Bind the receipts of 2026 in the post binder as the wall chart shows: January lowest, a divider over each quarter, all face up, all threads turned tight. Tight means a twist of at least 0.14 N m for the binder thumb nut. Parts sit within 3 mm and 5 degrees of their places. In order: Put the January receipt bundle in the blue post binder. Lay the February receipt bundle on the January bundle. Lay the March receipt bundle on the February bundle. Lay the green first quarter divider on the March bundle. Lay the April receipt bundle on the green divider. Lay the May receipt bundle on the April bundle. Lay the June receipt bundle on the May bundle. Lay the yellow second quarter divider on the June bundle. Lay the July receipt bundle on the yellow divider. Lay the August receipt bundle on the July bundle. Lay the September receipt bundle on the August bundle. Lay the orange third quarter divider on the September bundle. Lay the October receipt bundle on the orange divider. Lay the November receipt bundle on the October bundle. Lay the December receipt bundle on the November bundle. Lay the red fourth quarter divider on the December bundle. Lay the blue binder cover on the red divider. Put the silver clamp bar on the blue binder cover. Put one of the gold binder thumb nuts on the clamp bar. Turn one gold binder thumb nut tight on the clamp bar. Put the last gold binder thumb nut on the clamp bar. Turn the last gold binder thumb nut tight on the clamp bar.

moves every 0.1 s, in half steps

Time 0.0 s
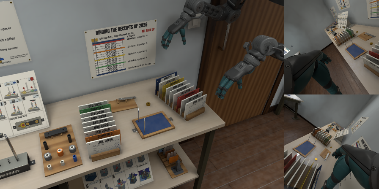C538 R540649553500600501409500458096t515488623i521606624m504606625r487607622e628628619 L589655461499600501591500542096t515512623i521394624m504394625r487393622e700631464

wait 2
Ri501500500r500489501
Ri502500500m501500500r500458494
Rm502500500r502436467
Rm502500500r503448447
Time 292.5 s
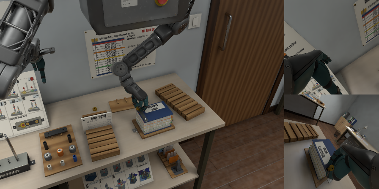C538 R493701485498600498586501449022t516528625i523564625m507565625r490540563e536610535 L382655489501600501540500408096t515512623i521394624m504394625r487393622e404586379

R500502503501418499500t499500500i500503501m500499501
Rt499504499i499501500m499500500
R504502501501526499500t499509497i499496499m500498499r500500497
R503502500501578499500t499511497i500495499
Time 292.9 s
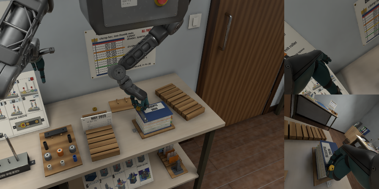C538 R492701485499600498597501475020t515529624i523564625m506564625r490540565e530610534 L381655489501600500540500408096t515512623i521394624m504394625r487393622e404586379

R504500498499610499500i500496499m500496499r500500497
R503500497499618499500t501509498r500500497e602500506
R501500499500618500500t502508498
R500500500500618500500r500500497
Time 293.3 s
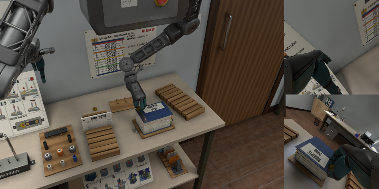C538 R493701485498600500541500409017t515531624i523561624m506565625r490540561e549610535 L382655489501600501540500408096t515512623i521394624m504394625r487393622e404586379

R499500499500618500500
R497500500500618500500i500499500r500501497
R496500502501618501500
R497500503501616501500t500506499r500501498
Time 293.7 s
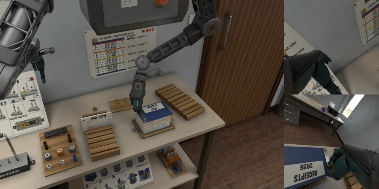C538 R493701484499600501471501404017t516532624i523561624m506566625r490541558e572608528 L382655489501600501540500408096t515512623i521394624m504394625r487393622e404586379

R496500504501610501500t499505499m500492498r500501498
R496498504501604501500m500491497
R494498506503598503500r499501499
R494498506503596503500i499497499e552492370
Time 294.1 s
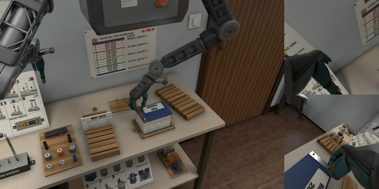C538 R493701484500600501414501449017t517532624i524562625m507566626r490542556e588606510 L382655489501600500540500408096t515512623i521394624m504394625r487393622e404586379

R495498509501588501500e535492370
R497498509501558501500r500501500e518494412
hold
hold
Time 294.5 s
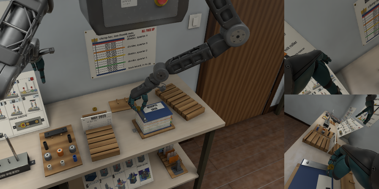C538 R493701484500600501401500489017t517531624i523562624m507565625r489543556e593605492 L381655489501600500540500408096t515512623i521394624m504394625r487393622e404586379

R499498510503500500500
Rt496506498m499493497
hold
R499498507t498503499i500499499m500496498
